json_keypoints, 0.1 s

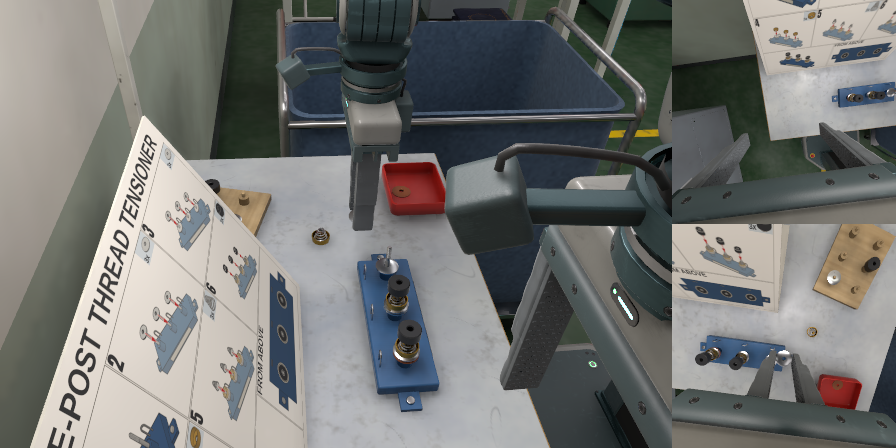R 557 -1 108, 1 0 -100, -2 -100 0, 29. L 505 404 245, 0 0 -100, 0 -100 0, 128. Base. Camera 656 531 555, -10 -75 -66, -99 10 2
{"right": {"points": [556.2, -0.2, 228.5, 557.5, 23.7, 108.4, 556.6, -24.9, 108.6]}, "left": {"points": [504.9, 404.4, 365.2, 504.7, 330.1, 245.3, 504.6, 478.1, 245.0]}, "base": [0.0, 0.0, 0.000]}

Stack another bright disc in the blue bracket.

{"right": {"points": [525.5, 23.0, 219.3, 525.7, 33.1, 99.3, 525.3, 13.0, 99.2]}, "left": {"points": [505.0, 403.7, 365.3, 504.9, 329.6, 245.4, 504.8, 477.6, 245.2]}, "base": [0.1, 0.1, 0.000]}
